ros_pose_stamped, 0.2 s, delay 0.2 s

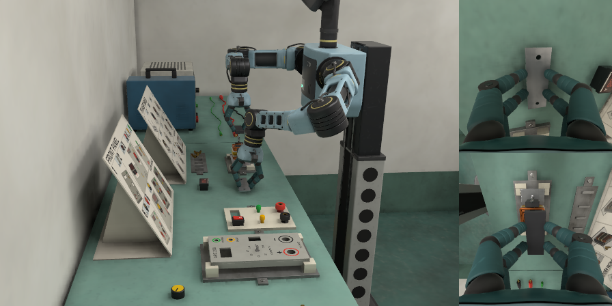R 371 -1 150, 0 0 -100, 100 0 0, 24, tips 19 -20 130, 19 20 131, -19 20 131, -19 -20 131. L 374 225 19, 17 -1 -99, 99 -1 17, 24, tips 19 20 130, 19 -20 130, -19 -19 130, -19 20 130. Base. Camera 581 1778 635, -9 -95 -31, -100 10 1
right_pose: {position: {x: 0.3708, y: -0.0011, z: 0.1498}, orientation: {x: 0.709, y: 0.705, z: 0.001, w: 0.000}}
right_gripper: {position: 0.0241}
right_thumb: {thumb_x: 0.0186, thumb_y: -0.0203, thumb_z: 0.1305}
right_index: {index_x: 0.0186, index_y: 0.0200, index_z: 0.1305}
right_middle: {middle_x: -0.0186, middle_y: 0.0204, middle_z: 0.1311}
right_ring: {ring_x: -0.0186, ring_y: -0.0203, ring_z: 0.1312}
left_pose: {position: {x: 0.3738, y: 0.2248, z: 0.0188}, orientation: {x: 0.707, y: 0.701, z: 0.058, w: 0.064}}
left_gripper: {position: 0.0236}
left_thumb: {thumb_x: 0.0186, thumb_y: 0.0203, thumb_z: 0.1300}
left_index: {index_x: 0.0186, index_y: -0.0196, index_z: 0.1301}
left_middle: {middle_x: -0.0186, middle_y: -0.0194, middle_z: 0.1299}
left_ring: {ring_x: -0.0186, ring_y: 0.0200, ring_z: 0.1301}
base: {forward: 0.0000, left: 0.0000, turn_left: 0.000}

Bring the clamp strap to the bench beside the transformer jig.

right_pose: {position: {x: 0.3708, y: -0.0012, z: 0.1502}, orientation: {x: 0.709, y: 0.705, z: 0.002, w: 0.000}}
right_gripper: {position: 0.0092}
right_thumb: {thumb_x: 0.0186, thumb_y: -0.0076, thumb_z: 0.1259}
right_index: {index_x: 0.0186, index_y: -0.0029, index_z: 0.1205}
right_middle: {middle_x: -0.0186, middle_y: 0.0025, middle_z: 0.1250}
right_ring: {ring_x: -0.0186, ring_y: -0.0015, ring_z: 0.1244}
left_pose: {position: {x: 0.3737, y: 0.2246, z: 0.0192}, orientation: {x: 0.707, y: 0.702, z: 0.057, w: 0.065}}
left_gripper: {position: 0.0257}
left_thumb: {thumb_x: 0.0186, thumb_y: 0.0221, thumb_z: 0.1300}
left_index: {index_x: 0.0186, index_y: -0.0215, index_z: 0.1304}
left_middle: {middle_x: -0.0186, middle_y: -0.0215, middle_z: 0.1303}
left_ring: {ring_x: -0.0186, ring_y: 0.0218, ring_z: 0.1301}
base: {forward: 0.0000, left: -0.0002, turn_left: 0.000}
